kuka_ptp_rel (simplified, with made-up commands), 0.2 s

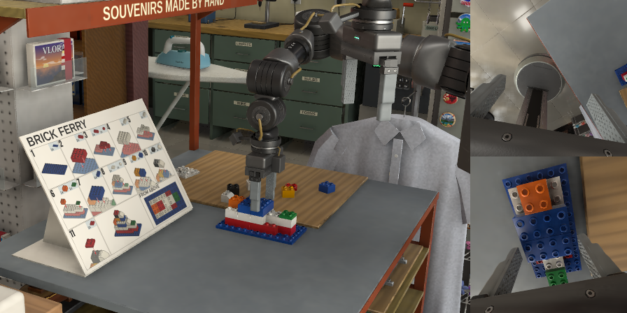R joints 105 57 -121 109 -71 2 3, 462 -422 73, 0 0 -100, -69 -73 0, 75. L joints 155 -7 -136 95 -25 60 -159, 457 5 398, 0 0 -100, 0 -100 0, 110. Torso joints 726. Base. Camera 993 965 639, -30 -91 -30, -95 31 3

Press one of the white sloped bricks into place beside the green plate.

R: PTP_REL {A1 2.77, A2 1.82, A3 0.57, A4 0.58, A5 -2.72, A6 1.71, A7 -1.77}
L: PTP_REL {A1 0.10, A2 0.06, A3 0.08, A4 0.14, A5 -0.01, A6 -0.04, A7 0.06}
